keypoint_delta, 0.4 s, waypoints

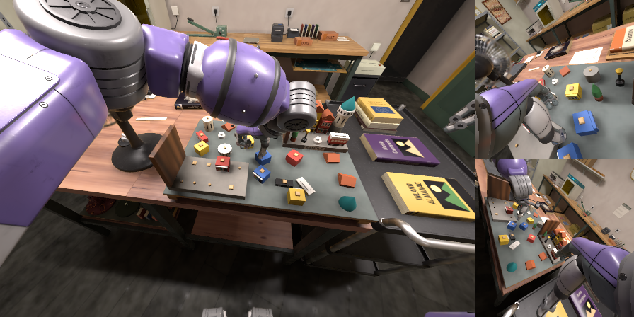R 429 181 188, 0 100 0, -48 0 88, 96, tips 15 -12 123, 21 106 124, 4 106 125, -13 107 122. L 43 352 347, 0 100 0, 70 0 -71, 52, tips 15 -13 124, 24 -81 125, 7 -81 125, -10 -40 66. Base. Head 0 49. Camera 465, 0 75 66, 100 0 0

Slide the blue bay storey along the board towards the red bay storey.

R500500500t500500500i500500500r500500500 L540519514482499491522499509t500500500i500500500m500500500r500500500
